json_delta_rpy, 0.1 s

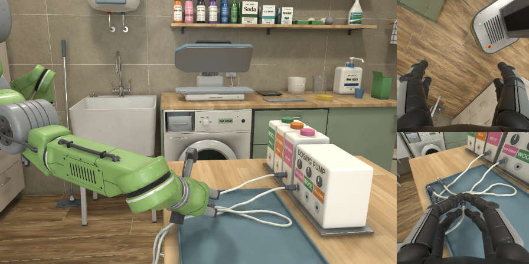R 208 -657 62, 86 -7 -51, -8 -100 1, 0, tips 18 -4 148, 18 6 148, -18 9 149, -18 -9 149. L 385 -57 35, 0 0 -100, -86 51 0, 126, tips 18 74 147, 18 -74 147, -18 -74 147, -18 74 147. Base. Camera -430 -879 400, 91 34 -26, 35 -94 1

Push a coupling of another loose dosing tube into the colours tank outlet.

{"right": {"position": {"x": -0.9, "y": -8.5, "z": 1.4}, "rotation": {"roll": 0.1, "pitch": -0.4, "yaw": -4.0}}}
